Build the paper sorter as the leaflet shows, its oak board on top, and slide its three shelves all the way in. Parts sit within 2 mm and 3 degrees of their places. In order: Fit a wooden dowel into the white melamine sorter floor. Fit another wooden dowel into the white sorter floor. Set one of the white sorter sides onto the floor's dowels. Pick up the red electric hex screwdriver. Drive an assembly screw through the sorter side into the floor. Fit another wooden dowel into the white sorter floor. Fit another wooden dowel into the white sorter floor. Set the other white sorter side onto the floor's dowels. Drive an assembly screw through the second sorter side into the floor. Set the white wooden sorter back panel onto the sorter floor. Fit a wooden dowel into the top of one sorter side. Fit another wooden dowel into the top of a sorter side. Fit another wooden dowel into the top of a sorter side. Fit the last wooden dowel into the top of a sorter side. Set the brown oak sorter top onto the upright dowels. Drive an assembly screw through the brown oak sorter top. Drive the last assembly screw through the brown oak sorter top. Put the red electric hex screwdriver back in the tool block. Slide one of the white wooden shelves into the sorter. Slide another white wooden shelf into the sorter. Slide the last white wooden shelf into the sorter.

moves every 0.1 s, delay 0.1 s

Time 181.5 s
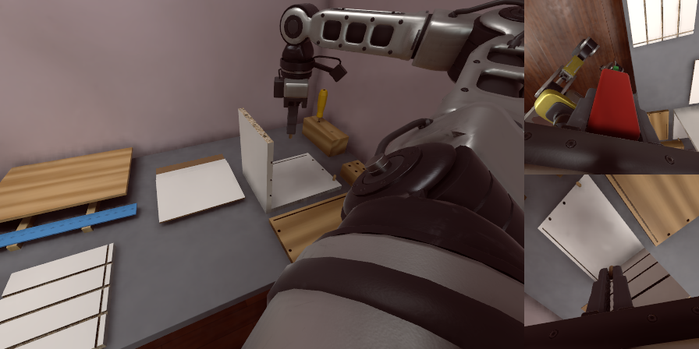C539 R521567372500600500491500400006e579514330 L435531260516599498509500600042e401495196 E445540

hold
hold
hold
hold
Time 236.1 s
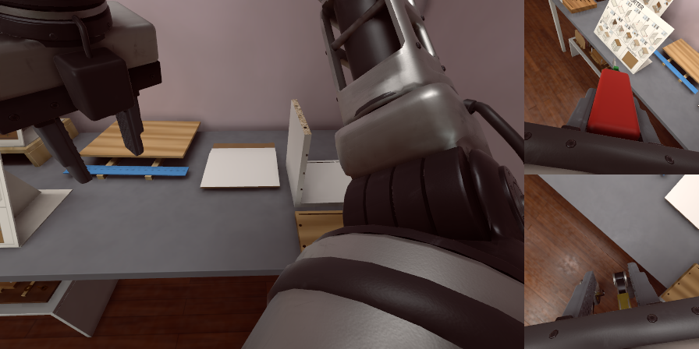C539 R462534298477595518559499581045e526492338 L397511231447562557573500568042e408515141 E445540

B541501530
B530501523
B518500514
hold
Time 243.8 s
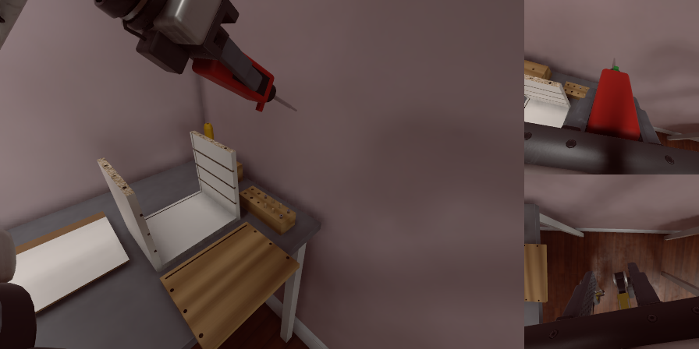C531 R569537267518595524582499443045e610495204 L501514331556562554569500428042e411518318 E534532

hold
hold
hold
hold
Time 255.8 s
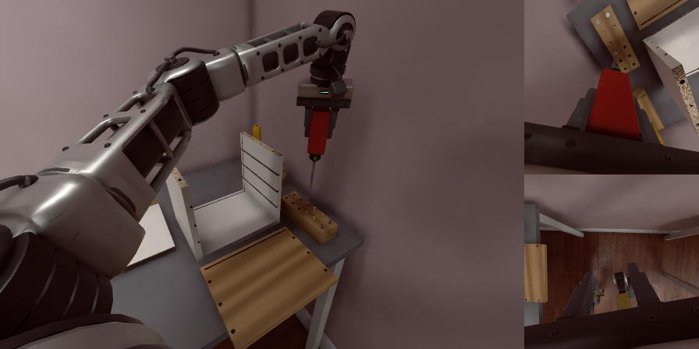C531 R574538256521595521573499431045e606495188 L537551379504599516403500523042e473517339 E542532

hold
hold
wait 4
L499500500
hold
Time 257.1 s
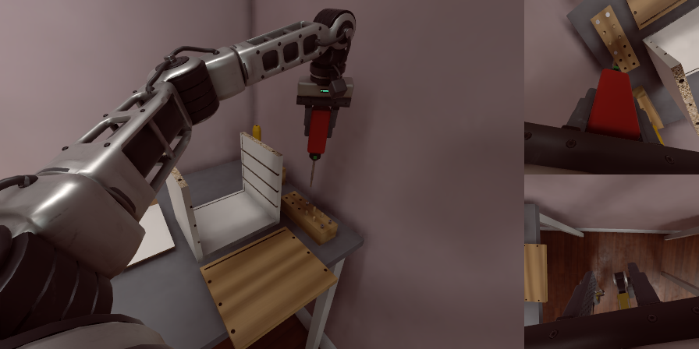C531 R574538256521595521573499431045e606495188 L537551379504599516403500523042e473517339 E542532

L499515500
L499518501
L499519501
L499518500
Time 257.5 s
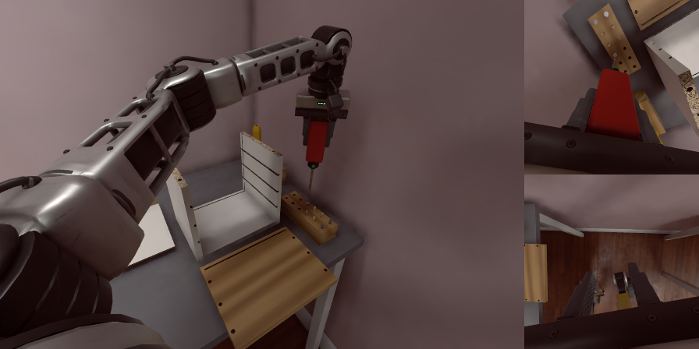C531 R574538256521595521573499431045e606495188 L537559380504599516403500523042e471520340 E542532

L499514500
L500508500
L500503500
hold
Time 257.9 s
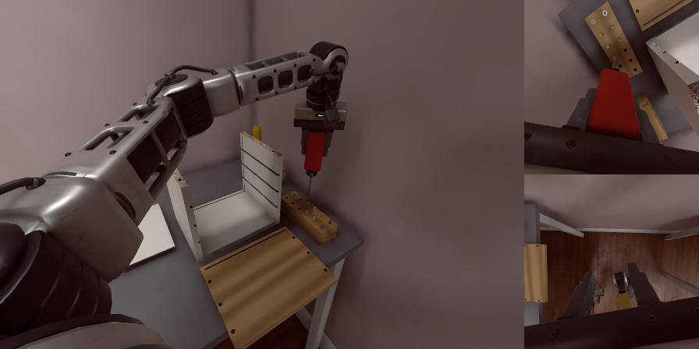C531 R574538256521595521573499431045e606495188 L536564380504599516403500523042e470523340 E542532

hold
L500500499
L500501499
L500502500
L500503500
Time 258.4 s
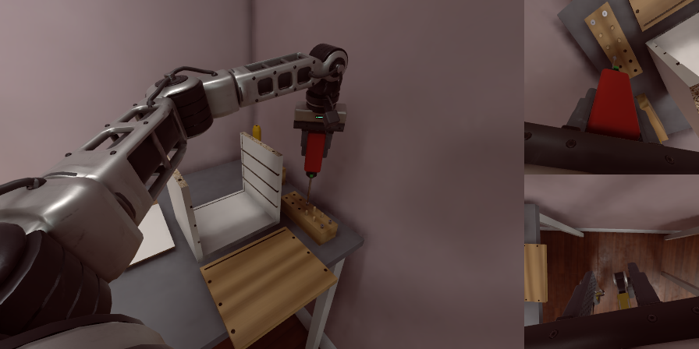C531 R574538256521595521573499431045e606495188 L536565380504599516403500523042e470523340 E542532

L500504500
L500504500
L499505500500500501500
L499506500
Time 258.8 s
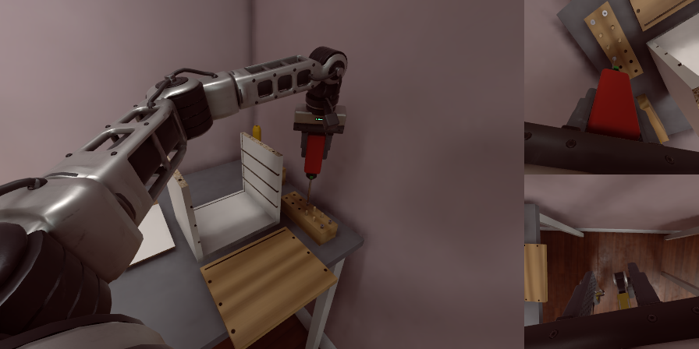C531 R574538256521595521573499431045e606495188 L536566380504599516403500523042e470524341 E542532

L500505500
hold
hold
hold
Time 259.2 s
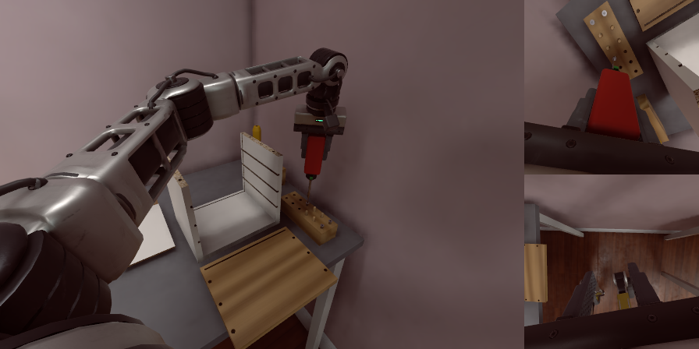C531 R574538256521595521573499431045e606495188 L536566380504599516403500523042e470524341 E542532

hold
L500502500
L500499500
L500494500
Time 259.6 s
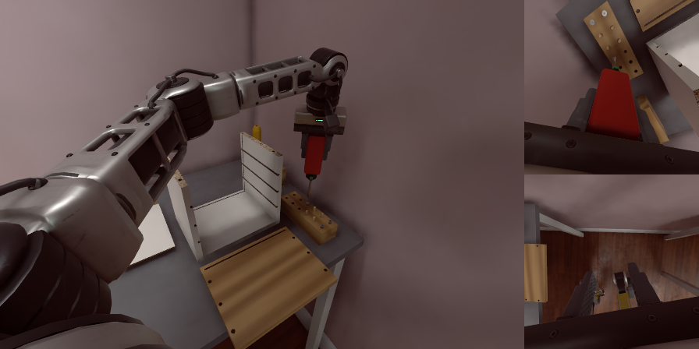C531 R574538256521595521573499431045e606495188 L536566380503599516403500523042e470524341 E542532

L500488500
L501479500
L501474500
L500473500
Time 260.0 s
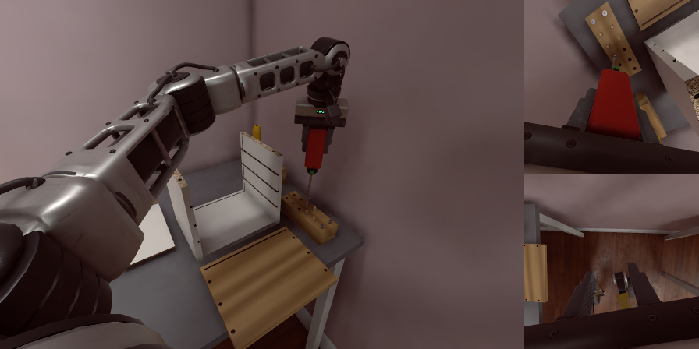C531 R574538256521595521573499431045e606495188 L536561380503599516403499523042e471522340 E542532

L500474500
L500480499
L500488499
L500494500
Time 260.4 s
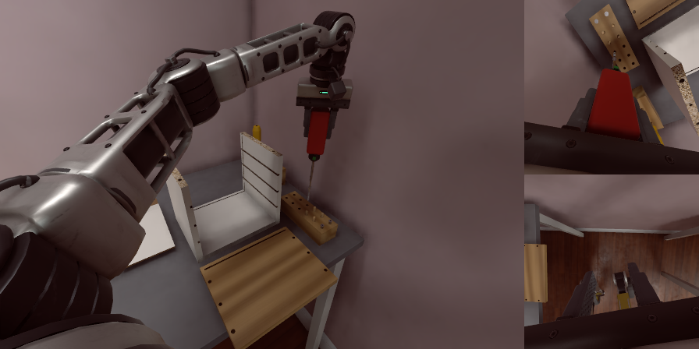C531 R574538256521595521573499431045e606495188 L537551380503599516403500523042e473518339 E542532

hold
L500499500
hold
L499499500
L499494500
L499489499
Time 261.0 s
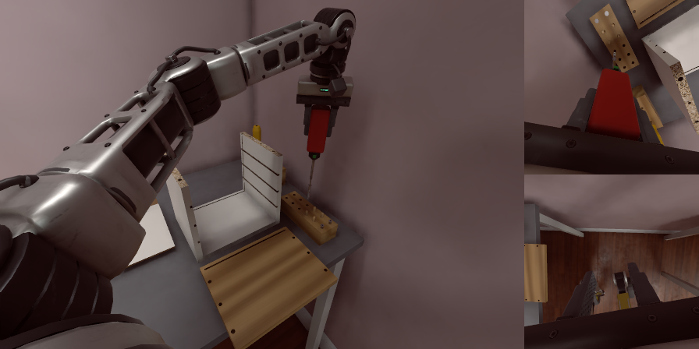C531 R574538256521595521573499431045e606495188 L537551380503599516403500523042e474517339 E542532

L498487494
L496488488
L490492477
L484496468
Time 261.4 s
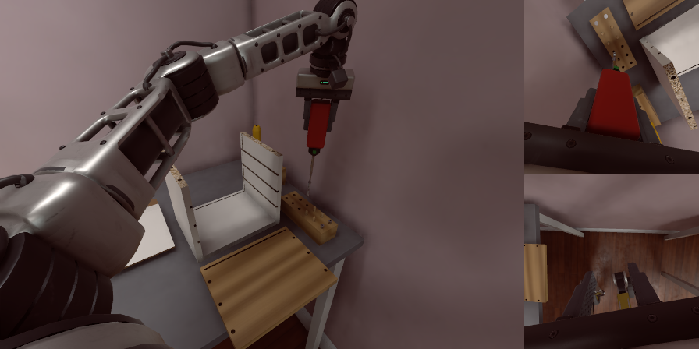C531 R574538256521595521573499431045e606495188 L535546377503599516403499523042e472515338 E542532

L482499463
L483499464
L488500473e481499499
L492499483
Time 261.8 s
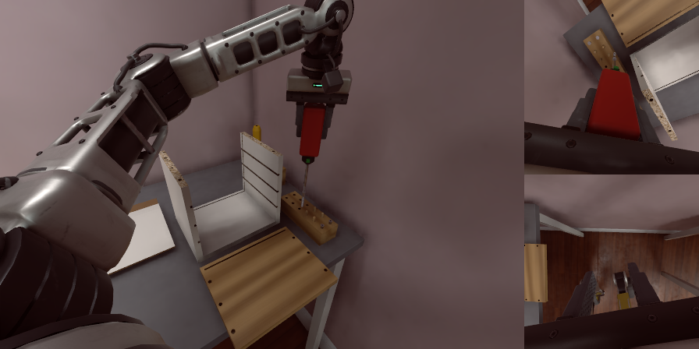C531 R574538256521595521573499431045e606495188 L528546363503599517403500523042e460517340 E542532

L496499492
hold
hold
hold
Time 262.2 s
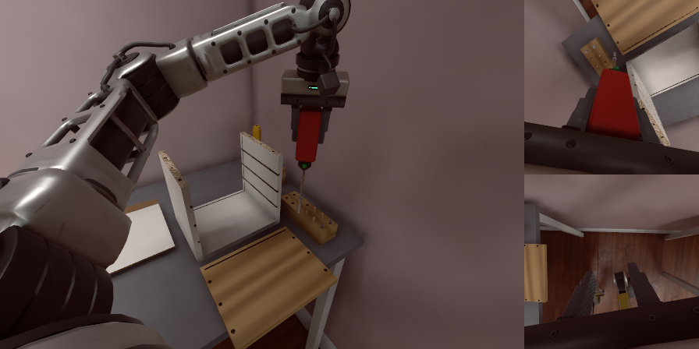C531 R574538256521595521573499431045e606495188 L526546359503599516403500523042e457516339 E542532

R500498500 L500498500
R500493500e500494500 L500493500e500493500
R500486500e500486500 L500485499e500485500
R500480499e500480500 L500478499e500479500
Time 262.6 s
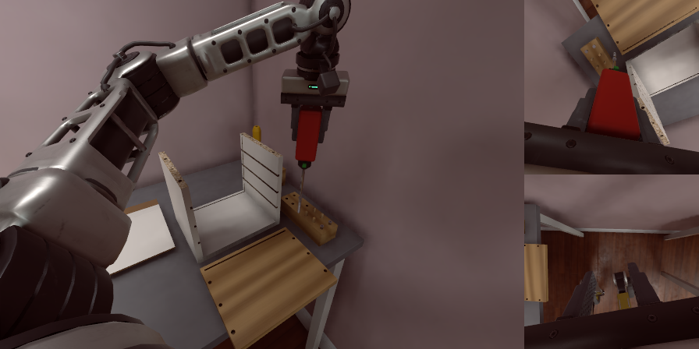C531 R574537256521595521573499431045e605496188 L526545359503599516403499523042e457517339 E542532

R500475499e500478500 L500473499e501477500
R500473500e499477500 L500471500e502475499
R500477500e499478500 L500476500e501478499
R500481500e500480500 L500479500e500480500
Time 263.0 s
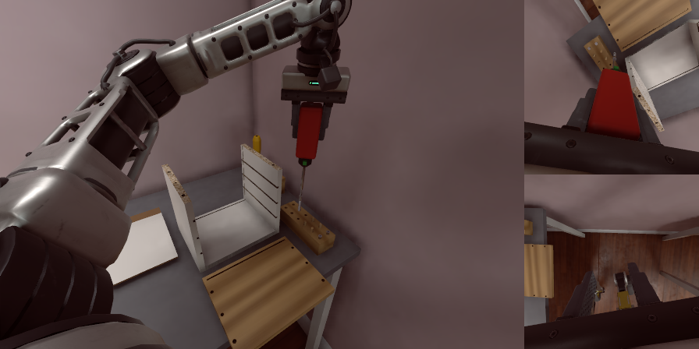C531 R574536256521595521573499431045e605496188 L526544359503599516403499523042e458516339 E542532

R500481500e500480500 L500480500e500480500
R500480500e500480500 L500479500e500479500
R499479499e500480500 L500478500e500479500
R499481499e500480500 L500479500e500480500
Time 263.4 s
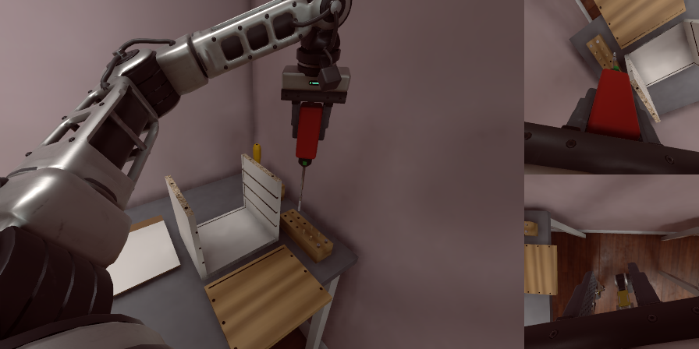C531 R574536256521595521573499431045e605495188 L526544359503599516403499523042e458516339 E542532

R500481500e500480500 L500479499e500480500
R500480500e500480500 L500480499e500480500
R500482500e501481500 L500481500e499480500
R500487500e502483500 L500486500e498483501
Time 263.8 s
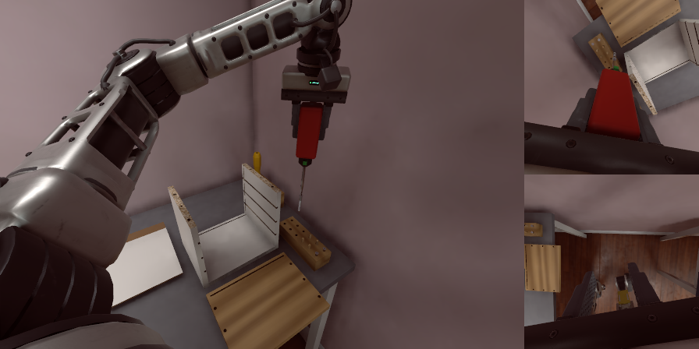C531 R574536256521595521573499431045e605495188 L526544359503599516403500523042e458516339 E542532

Re501490500 Le498491501
hold
hold
hold
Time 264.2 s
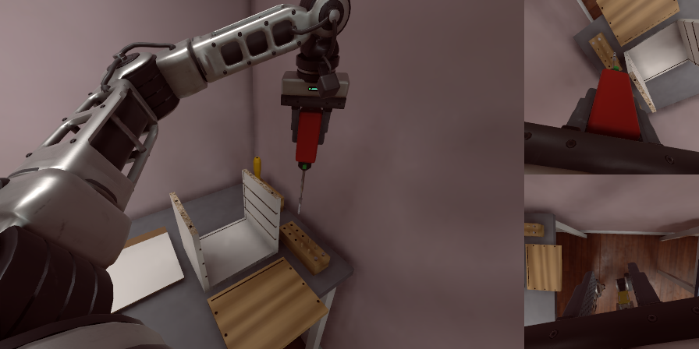C531 R574538256521595521573499431045e606495188 L526546359503599516403500523042e457516339 E542532

hold
hold
B494500503
B482500509
B468500516
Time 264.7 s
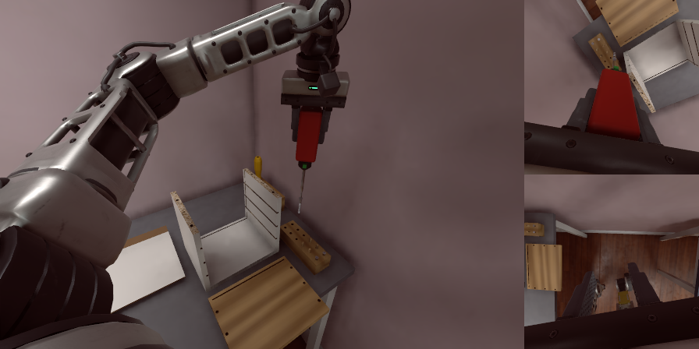C531 R574538256521596521573499431045e605495188 L526546359503599516403499523042e458516339 E542532

R497498497 B456499521
L497497498 B447499526
B441498530
B438498531
